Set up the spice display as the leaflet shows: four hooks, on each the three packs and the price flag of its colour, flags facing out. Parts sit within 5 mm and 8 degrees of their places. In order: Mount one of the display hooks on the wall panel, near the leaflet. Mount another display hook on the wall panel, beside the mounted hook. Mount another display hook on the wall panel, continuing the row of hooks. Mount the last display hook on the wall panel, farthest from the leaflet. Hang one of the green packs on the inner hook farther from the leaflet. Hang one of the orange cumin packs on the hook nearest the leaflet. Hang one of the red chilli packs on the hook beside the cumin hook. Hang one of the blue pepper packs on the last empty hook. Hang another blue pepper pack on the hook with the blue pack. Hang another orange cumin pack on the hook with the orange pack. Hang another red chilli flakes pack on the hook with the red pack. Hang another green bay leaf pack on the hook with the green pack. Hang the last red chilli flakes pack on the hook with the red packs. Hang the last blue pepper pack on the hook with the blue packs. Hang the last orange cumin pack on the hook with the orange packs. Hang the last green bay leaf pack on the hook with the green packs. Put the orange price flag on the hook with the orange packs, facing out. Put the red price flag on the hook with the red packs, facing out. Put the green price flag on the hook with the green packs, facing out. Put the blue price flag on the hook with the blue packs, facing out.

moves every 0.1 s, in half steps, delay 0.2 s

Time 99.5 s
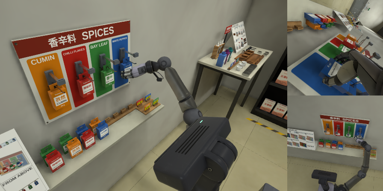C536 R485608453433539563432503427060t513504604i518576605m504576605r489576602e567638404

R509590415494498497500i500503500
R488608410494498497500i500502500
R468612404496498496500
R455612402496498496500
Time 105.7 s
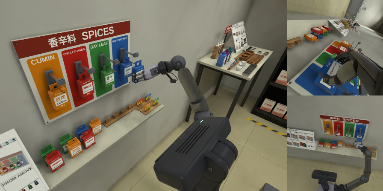C536 R500605439436548559432500427054t513507604i517573605m503573606r489573602e579638403

R474506519504498499500
R459510532
R450512541
R452510539
R459508535
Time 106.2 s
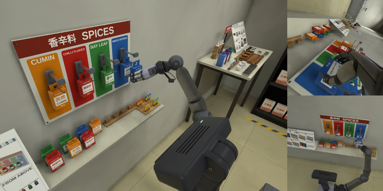C536 R497606442436548560433501426054t513507604i517573605m503573606r489573602e577637403

R472504523
hold
hold
hold
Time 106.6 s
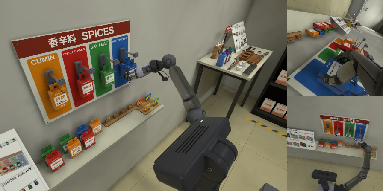C536 R490607448435548559433502426054t513507604i517573605m503573606r489573602e569635403

hold
hold
hold
R500500497t499507500i500497500m500497499
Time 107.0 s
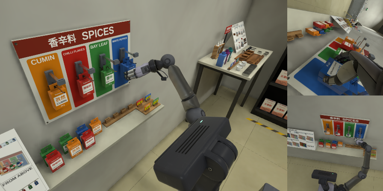C536 R490608449436548560433502426054t513507604i517573605m503573606r489573602e569635403

Rt500502500i500499500m500499500r500499500
R502502496t500499500i500501500m500501500r500501500
R504502493t500498500i500502500m500502500r500503500
R516504479t500497500i500504500m500504500r500504500
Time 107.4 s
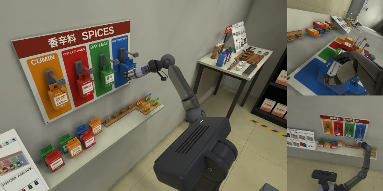C536 R490608449436548560433502426055t513506604i517574605m503574605r489573602e569635403

R527508461t500496500i500505500m500505500r500505500e545528507
R522526436500502500500t500488500i500511500m500511500r500509500
R509546415500506500500r500508500
R485566402500508500500i500505500r500506500
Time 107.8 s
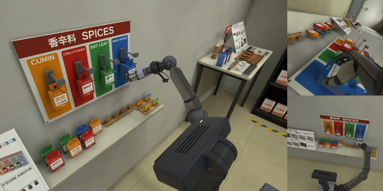C536 R492609445436548560433502426064t513502604i518579605m503578606r489579602e572637404

R466578393499508501500
R446582392499508501500
R432582391499506501500
R422580395500506500500e491510505
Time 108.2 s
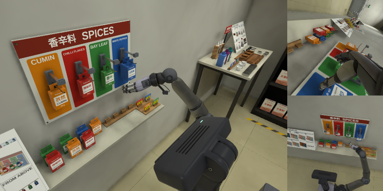C536 R490619431438547563429501430081t513493604i518586605m503586605r489586602e583644405

R416578395500504500500e473506509
R412576396500504500500
R412574399499504501500
R412572399499504501500
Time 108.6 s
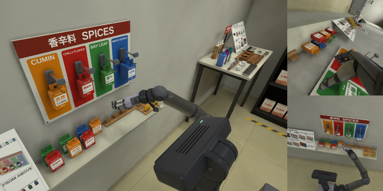C536 R478631415441547565426501432081t513492604i518586605m503586605r489586602e584646405

R412572399499506501500
R412574399e412486502
R412574399500506500500e401488499
R413576401500506500500e391496495
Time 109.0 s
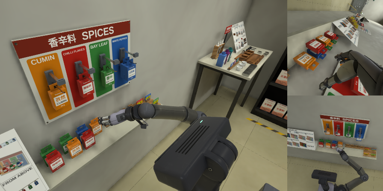C536 R465643400443548567424501435081t513492604i518586605m503586605r489586602e575644406

R413576401499506501500e386500489
R412578402499506501500e379506481
R413578403499506501500e378510474
R415578415499506501500e381518469
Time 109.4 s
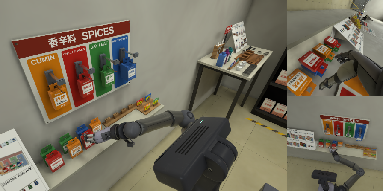C536 R451655385445548569422501437081t513492604i518586605m503586605r489586602e559643406

R423576429499506501500e392526466
R436568461
R452558487
R470538503
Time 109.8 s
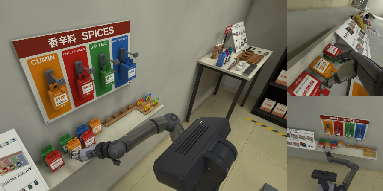C536 R438667372448548570420500440081t513492604i518586605m503586605r489586602e540645402

hold
hold
R499502499
hold
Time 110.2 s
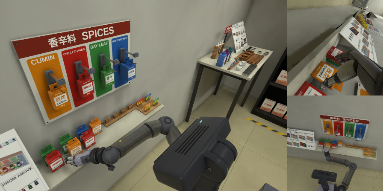C536 R433674372448548570420500441081t513492604i518586605m503586605r489586602e534649400

hold
R491510514t500505500i500496500m500496500r500497500
R481518529501500499500t500506500i500495500r500496500
R470528541t500505500i500495500m500496500r500496500
R469528543t500505500i500495500m500495500r500496500
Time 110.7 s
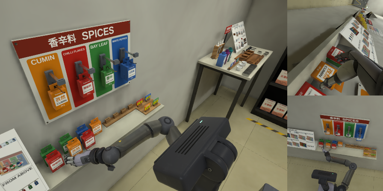C536 R433674372448548570420500440079t513494604i518585605m503586605r489585602e534649400

R473524536t500505500i500495500r500496500
R479518528t500505500i500495500m500495500r500496500
R487512518t500505500i500495500m500495500r500496500
Rt500505500i500495500m500495500r500496500
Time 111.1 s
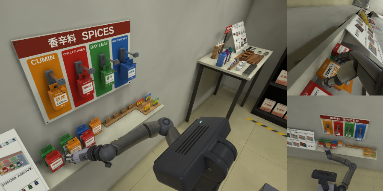C536 R428678379448548571420500441065t513501604i517578605m503579605r489580602e533651400

Rt500505500i500495500m500495500r500496500
R499500499t499500500i500501500m500495500r500496500
Rt500503500i500499500m500499500r500494500
Rt500509500i500496500
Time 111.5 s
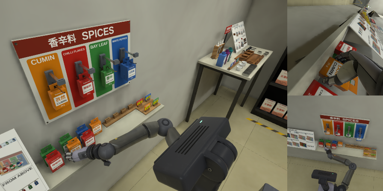C536 R426680381448548571420500440056t513505604i517573605m503574606r489575602e533652400

Rt501511500i500495500m500499500r500500499
Rt501511500i500495500
Rm500498500r500499500
hold
R502494496m500497499
R505478490e503494500
R511454479e503482497
R517426457
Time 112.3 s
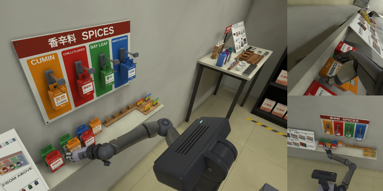C536 R426680381448548571420501441055t512506604i517572605m503574605r489574602e533652400

R524404437
R528386430500498500500
R533374436e506432478
R536366456500496500500e519434482
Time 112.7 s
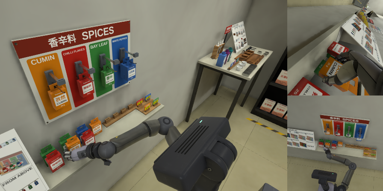C536 R428671376448548570420500440055t513506605i517572605m503573605r489574602e533648399

R539360477e525440485
R538356497e533442488
R539356507500498500500e534446487
R535354511500496500500e528450483
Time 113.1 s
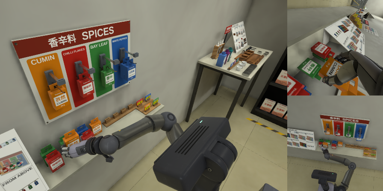C536 R434651369447548570421500439055t513506605i517572605m503573605r489574602e535637396

R529352511e519452477
R519352509e505452468
R508358506e494452459
R497382508500498500500e486460458
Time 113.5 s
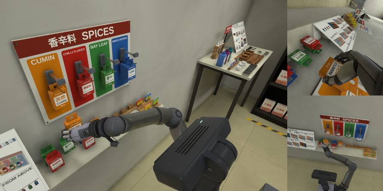C536 R439628370446548569421500438055t513506605i517572605m503573605r489574602e539629393

R488412511t499510500r501499500e480472464
R488446511
hold
R497488503501500501500
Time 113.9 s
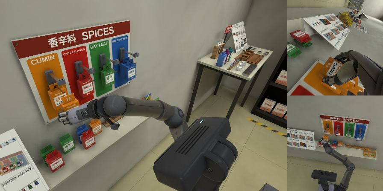C536 R440609372445549568422500437055t513506605i517572605m503573605r489574602e537622387

hold
R499498499
hold
R497500500
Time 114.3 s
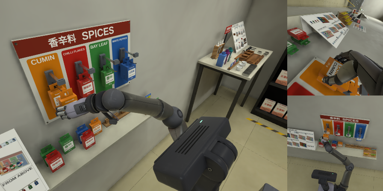C536 R439605373445548568422500437054t513506605i517572605m503573605r490574602e536621385

R488502508501496499500
R477506519501494499500
R463510534
R453510541501496499500
R455510542
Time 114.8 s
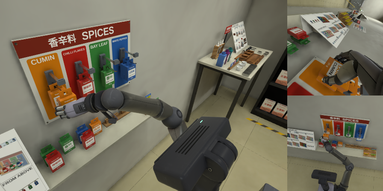C536 R437605374444548568423501436054t513506605i517572605m503573605r490574602e535622385

R461508534
R474506522500500500500
hold
hold
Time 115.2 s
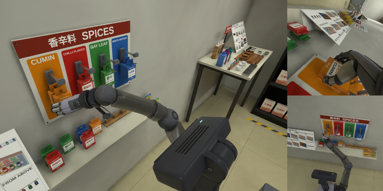C536 R430607381444548567424502435054t513506605i518572605m503573605r490574602e531624384

R500498500
hold
hold
hold
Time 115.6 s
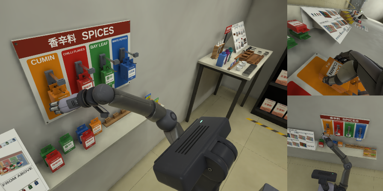C536 R428608382444548567424501435054t513506605i517572605m503573605r490574602e530624383

R500500497t500507500i500496500m501498500r500499500
Rt500502500i500499500m500499500
R500502497t500499500i500501500m500501500r500501500
R504504493t500498500i500502500m500502500r500503500e500506506
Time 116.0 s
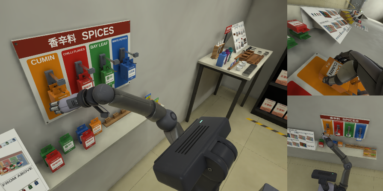C536 R429608382444548567424501435055t513506605i518572605m503574605r490574602e530624383

R518506481t500497500i500504500m500504500r500504500e511506512
R530512464t500496500i500504500m500505500r500505500e521504519
R530534447500498500500t500489500i500509501m500511500r500509500
R524560437500496500500m500509500r500508500
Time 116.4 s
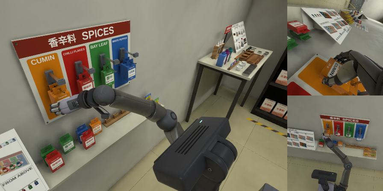C536 R430609381444548567424501435061t512503605i518576605m503577605r490577602e531625384

R507592434500492500500i500506499r500506500
R494614438499492501500e503536530
R484630444500492500500e492544527
R478636450499492501500e485550525
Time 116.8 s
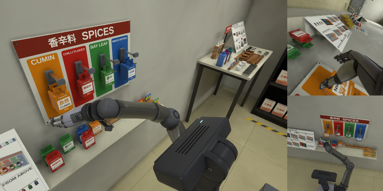C536 R433618372442548566426501433079t512493604i518583606m503586605r490586602e534626388

R475640455500490500500e481552521
R476640457499490499500i500504499e477554516
R475638455499490499500e473556512
R476638454499492501500e467558506
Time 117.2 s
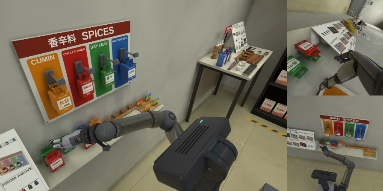C536 R429639364439548563428501430079t512492604i517582606m503586605r490587602e533633392

R472634455499492501500e463562501
R467628462e462562497
R463606477500494500500e463556493
R462580489e471544492
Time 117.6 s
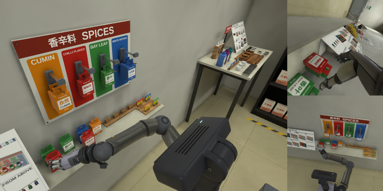C536 R425661358436548560432500427081t512492604i518586605m503586605r490587602e528642394

R472548499e479530492
hold
hold
hold
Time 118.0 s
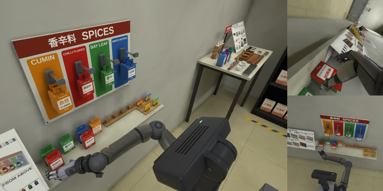C536 R419673356435548559433500426081t512492604i518586605m503586605r490587602e523650392

hold
hold
R488508511t500507500i500497500m500495500r500496500
R475518523
R465526533i500496500m500495500r500496500
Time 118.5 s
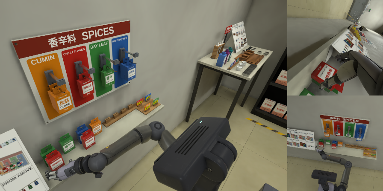C536 R419674356435548559433500426081t512493604i518586605m503586605r490586602e522651392

R461528534t500505500i500496500m500495500r500496500
R465522530t500506500i500496500m500495500r500496500
R474518522t500507500i500496500m500495500r500496500
R485510514t500506500i500496500m500495500r500496500
